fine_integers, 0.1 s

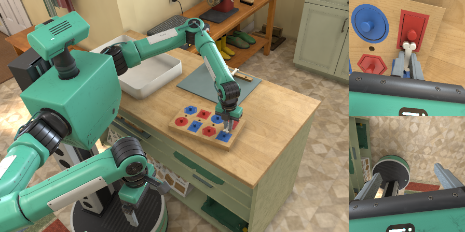R 523 -335 1133, 0 0 -100, 0 -100 0, 110. L 600 273 875, 0 0 -100, 99 -15 0, 12. Base. Camera 850 -691 1882, -35 65 -68, 92 39 -10
52341,-33548,113290,31405,-4,-21,11000,60024,27260,87541,-23766,-20535,60,1187,0,0,0

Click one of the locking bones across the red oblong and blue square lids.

52326,-33543,113313,31402,-6,-13,11000,60033,27268,86955,-23751,-20517,87,0,-6,-6,0
